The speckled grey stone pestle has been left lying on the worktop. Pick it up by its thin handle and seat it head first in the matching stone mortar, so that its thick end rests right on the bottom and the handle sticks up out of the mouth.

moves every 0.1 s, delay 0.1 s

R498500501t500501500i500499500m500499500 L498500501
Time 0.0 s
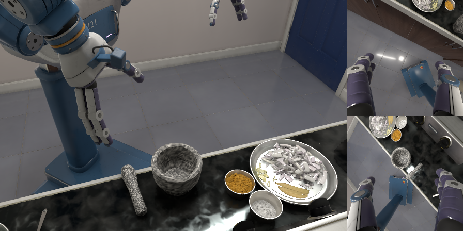C540 R478582355535593514464527411126t500425646i512574647m488574647e383521391 L547594488515591462422487438126t500575645i512426647m488426647e470509552

R495501500501502501500t500512500i500488500m500488500
R494506501501504502500
R493513501501508504500t500510499i500490499m500490499
R492519501501513506500t500507499i500490499m500490499
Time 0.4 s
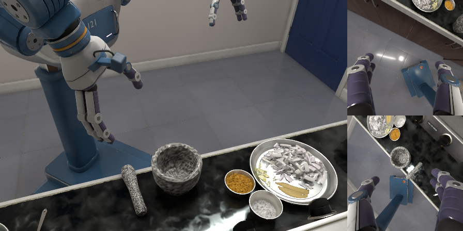C540 R477584355533593513460527412110t500436646i512562647m488562647e384521391 L547594488515591462422487438126t500575645i512426647m488426647e470509552

R491527502501517507500t500506500i500491500m500491500
R490534502500520507500t500506500i500495500m500495500
R489540502500521507500t500505500i500499500m500499500
R488544501500520507500t500505501i500491500m500491500
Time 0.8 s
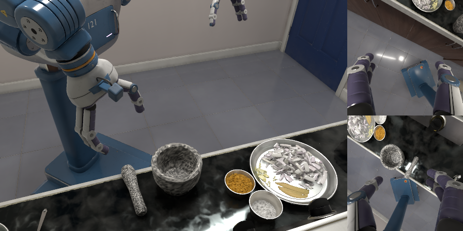C540 R475597355526596506436522426094t500443646i512554647m488554647e383523389 L547594488515591462422487438126t500575645i512426647m488426647e470509552

R488546501501520506500t500501500i500498500m500498500
R488547502501519505500i500498500m500498500
R489545501500517503500t500501499i500502500m500502500
R489545501500517502500
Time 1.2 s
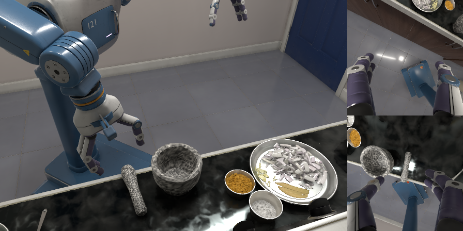C540 R472618355520598501417517447088t500446646i512550647m488550647e385528384 L547594488515591462422487438126t500575645i512426647m488426647e470509552

R490544502501517502500t500501500
R491540502502516501500i500501500m500501500
R492533502502513500500
R493520501501507500500
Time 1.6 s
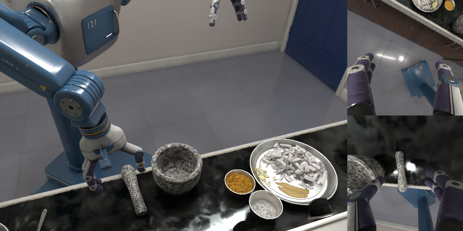C540 R470636355518598499407517469088t500447646i512551647m488551647e389534378 L547594488515591462422487438126t500575645i512426647m488426647e470509552

R493510501500503500500
hold
hold
hold
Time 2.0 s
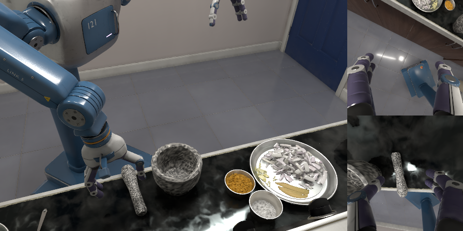C540 R470641355518598498405517473088t500447646i512552647m488552647e390537376 L547594488515591462422487438126t500575645i512426647m488426647e470509552

R494499501
hold
hold
R493498501
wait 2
R493500502t500499500i500501500m500501500
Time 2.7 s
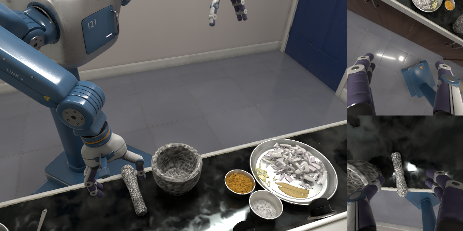C540 R470640355518598498405517473088t500447646i512552647m488552647e390537376 L547594488515591462422487438126t500575645i512426647m488426647e470509552

R494503502499500501500i500502500m500502500
R496508501497499503500
R498513501493497506500
R499517501490495508500
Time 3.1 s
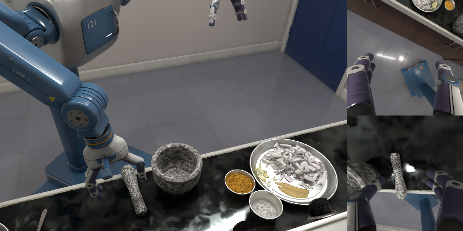C540 R470643355515599495405513471090t500446646i512553647m488553647e393536376 L547594488515591463422488438126t500575645i512426647m488426647e470509552

R498520502491495508500
R497522501494497506500
R496520500496498503500
R495515499
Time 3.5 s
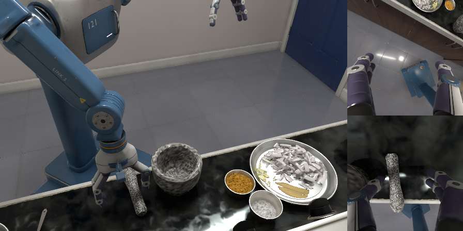C540 R471652355506599484407500464090t500446646i512553647m488553647e410533381 L547594488515591462422487438126t500575645i512426647m488426647e470509552

R495509500
R495505500t500505500i500495500m500495500
Rt500510500i500494500m500494500
R495499500t500505500i500496500m500496500
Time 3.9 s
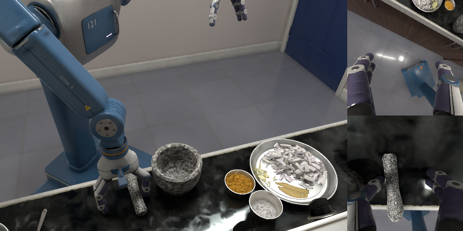C540 R471656354506598484407499463086t500448646i512551647m488551647e414535381 L547594488515591462422487438126t500575645i512426647m488426647e470509552

R494499499i500495500m500495500
R494499499500501500500t500495500i500490500m500490500
R494499499t500503500i500495500m500495500
Rt500516499i500488499m500488499
